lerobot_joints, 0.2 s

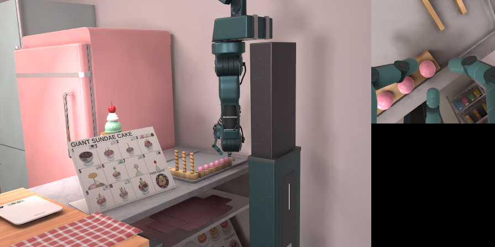R joints 60 8 114 32 -103 106, 302 -311 81, -3 -25 -97, -92 -37 12, 44, tips 0 -30 152, 27 15 153, -26 15 152. Torso joints 751. Base. Camera -756 1314 563, 62 -76 -16, -78 -63 -4
{"j1.pos": 59.7, "j2.pos": 8.4, "j3.pos": 114.1, "j4.pos": 32.2, "j5.pos": -103.4, "j6.pos": 106.0, "grip.pos": 30, "thumb_x.pos": 0.0, "thumb_y.pos": -30.3, "thumb_z.pos": 152.0, "index_x.pos": 26.8, "index_y.pos": 15.5, "index_z.pos": 152.5, "middle_x.pos": -26.2, "middle_y.pos": 15.1, "middle_z.pos": 152.3, "t1.pos": 751.0, "forward.pos": 0.0, "left.pos": 0.0, "turn_left.pos": 0.0}

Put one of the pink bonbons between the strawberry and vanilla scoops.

{"j1.pos": 59.6, "j2.pos": 7.7, "j3.pos": 113.0, "j4.pos": 32.1, "j5.pos": -102.1, "j6.pos": 105.3, "grip.pos": 24, "thumb_x.pos": 0.0, "thumb_y.pos": -26.3, "thumb_z.pos": 152.0, "index_x.pos": 22.8, "index_y.pos": 12.5, "index_z.pos": 152.5, "middle_x.pos": -22.2, "middle_y.pos": 13.1, "middle_z.pos": 152.3, "t1.pos": 751.0, "forward.pos": 0.2, "left.pos": 0.0, "turn_left.pos": 0.0}
